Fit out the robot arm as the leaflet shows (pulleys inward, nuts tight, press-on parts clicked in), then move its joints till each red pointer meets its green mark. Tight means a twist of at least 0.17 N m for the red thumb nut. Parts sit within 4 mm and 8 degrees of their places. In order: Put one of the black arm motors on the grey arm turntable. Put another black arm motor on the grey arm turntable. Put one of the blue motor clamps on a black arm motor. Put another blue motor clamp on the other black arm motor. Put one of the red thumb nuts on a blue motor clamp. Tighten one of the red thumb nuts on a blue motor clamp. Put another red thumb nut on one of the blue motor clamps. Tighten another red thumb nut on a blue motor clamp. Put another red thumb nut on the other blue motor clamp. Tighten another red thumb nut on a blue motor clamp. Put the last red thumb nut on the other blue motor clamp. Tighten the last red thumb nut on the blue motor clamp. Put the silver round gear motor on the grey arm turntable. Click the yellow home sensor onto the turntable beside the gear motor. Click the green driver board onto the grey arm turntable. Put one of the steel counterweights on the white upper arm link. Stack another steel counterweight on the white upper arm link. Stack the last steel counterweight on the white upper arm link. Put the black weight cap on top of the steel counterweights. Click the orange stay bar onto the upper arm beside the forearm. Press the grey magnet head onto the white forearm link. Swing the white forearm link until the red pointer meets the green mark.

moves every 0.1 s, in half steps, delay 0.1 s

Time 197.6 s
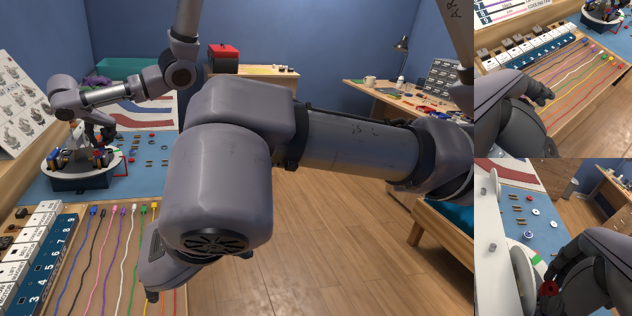C527 R391603471492600501562504578017t513529624i522561625m505561624r489540562l473538556e460537456 L491571322538581545593468481096t515512623i526395624m505394625r484394622l460398603e574523314

R498494501502484499500t501500500i500502500m500501500
R500496500506436500500m500501499
R502498499510412502500t500500499i500502500
R502500499510404502500t499497499i500503500m500503499
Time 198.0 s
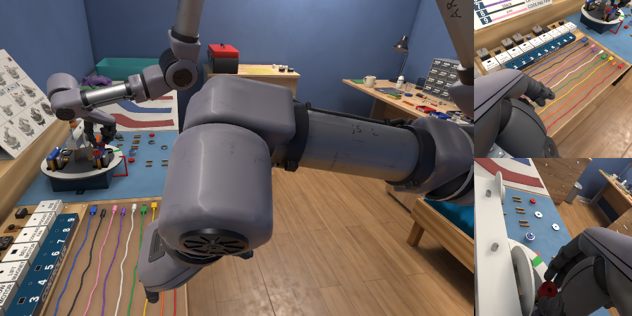C527 R391602471492600501552503585020t514528624i522563625m505563625r489540564l473538557e461537456 L491571322538581545593468481096t515512623i526395624m505394625r484394622l460398603e574523314

R503502497510398502500m500503500
R503500500511400504500t501499501i500497501m500498502r500500502l500500502
R503500500511400504500t501499501i500497501m500498502
R502502499508404503500t501499501i500496500m500497501l500500502
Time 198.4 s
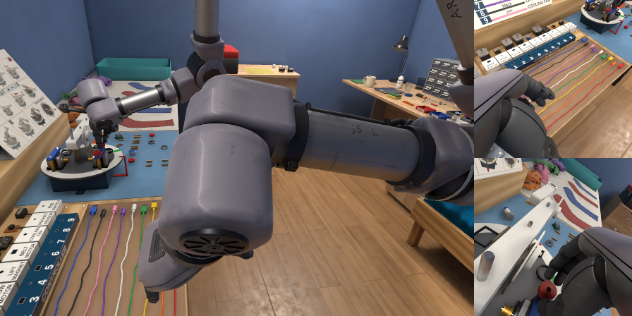C527 R391602471489599503472494596024t514525624i522564626m505564625r489540565l473538558e479537461 L491571322538581545593468480096t515512623i526395624m505394625r484394622l460398603e574523314

R500504500505416503500t501507499i500497499m500498499
R500504500503458503500t501517496i499492497m500493497r500500498l500500498
R502504499497518503500t502526492i499488496m500490495r500500497
R499502498492564499500t502524492i499487496m500491496
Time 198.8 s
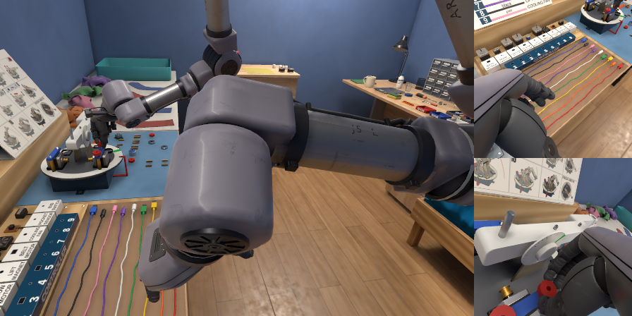C527 R391602471487599502434490574017t515529624i522562625m505560624r489540565l473538558e490533472 L491571322538581545593468481096t515512623i526395624m505394625r484394622l460398603e574523314

R497500500489590499500i499486495m500491496r500500497l500500498
R497502500490602498500t505521493m500492497r500500497l500500498
R498502501490604498500t505519494i499489496m500493497l500500498
R498500501490604498500t506518495i499490497m500495498r500500497l500500498
